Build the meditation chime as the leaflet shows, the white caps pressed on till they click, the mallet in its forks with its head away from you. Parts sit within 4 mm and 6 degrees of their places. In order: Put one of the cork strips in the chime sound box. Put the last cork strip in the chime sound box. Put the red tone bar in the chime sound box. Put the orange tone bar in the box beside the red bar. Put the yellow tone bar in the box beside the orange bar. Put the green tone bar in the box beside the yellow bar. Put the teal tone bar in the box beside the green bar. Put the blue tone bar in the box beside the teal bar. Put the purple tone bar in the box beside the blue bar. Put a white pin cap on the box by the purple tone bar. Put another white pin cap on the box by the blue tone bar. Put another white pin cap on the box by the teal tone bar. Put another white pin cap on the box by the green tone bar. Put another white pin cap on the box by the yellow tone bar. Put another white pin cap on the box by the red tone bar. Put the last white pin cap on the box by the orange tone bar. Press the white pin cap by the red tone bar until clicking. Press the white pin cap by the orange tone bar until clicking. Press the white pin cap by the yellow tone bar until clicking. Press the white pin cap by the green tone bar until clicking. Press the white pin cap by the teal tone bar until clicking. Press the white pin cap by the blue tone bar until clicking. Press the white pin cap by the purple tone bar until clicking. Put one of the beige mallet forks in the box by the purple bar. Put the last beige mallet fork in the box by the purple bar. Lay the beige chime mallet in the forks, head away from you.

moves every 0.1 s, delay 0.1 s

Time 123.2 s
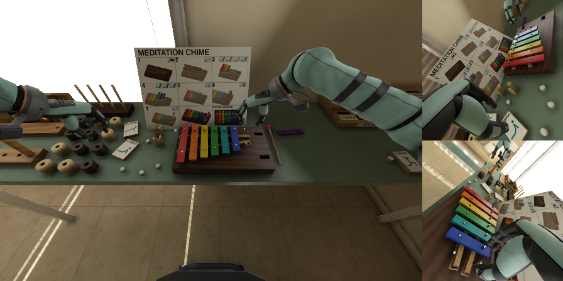C550 R535586341499600497407500536035t513516604i517563605m503564605e607553282 L425575318500600500442500418017t512481605i512440606m505463562e370532238 E500534

R528505508501518499500
R528505507500518500500
R528505507500518500500
R528506508501518499500
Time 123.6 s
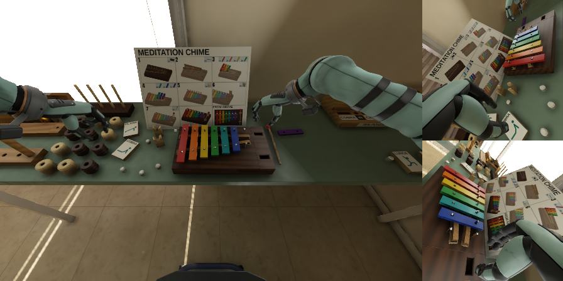C550 R548589345499600498420500560035t513516604i517563605m503564605e614552276 L425575318500600500442500418017t512481605i512440606m505463562e370531238 E500534

R528506508501519499500
R528505507500519500500
R527505507500518500500
R527505508501518499500
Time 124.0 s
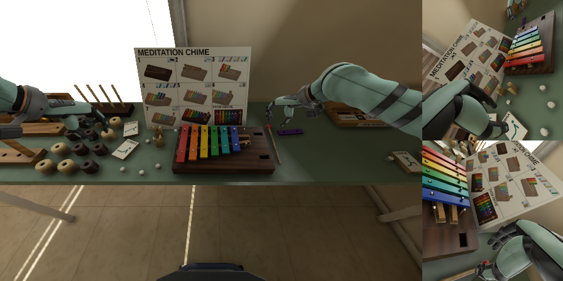C550 R560592349499600498441501581035t513516604i517563605m503564605e618551271 L425575318500600500442500418017t512481605i512440606m505463562e370532238 E500534

R528506508501518499500
R528506507501518499500
R527507507500519500500
R526509508500518500500
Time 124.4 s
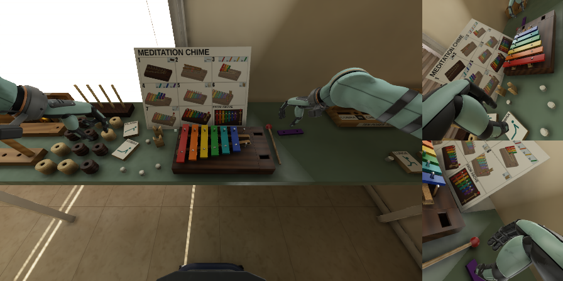C550 R572595353500600500466500594035t513516604i517563605m503564605e620550268 L425575318500600500442500418017t512481605i512440606m505463562e370532238 E500534

R525515507501517499500
R523521506501515499500
R514524503500509499500
R505524500500503500500
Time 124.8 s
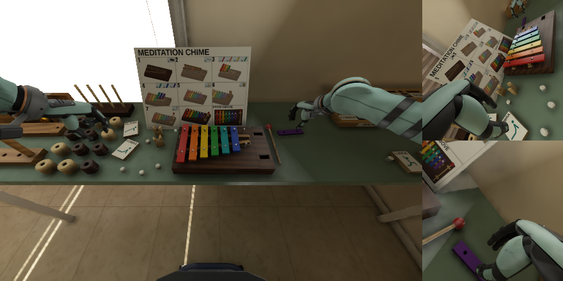C550 R583604356500600500489500599035t513516604i517563606m503564605e620553268 L425575318500600500442500418017t512481605i512440606m505463562e370532238 E500534

R501514499
hold
hold
R500498499
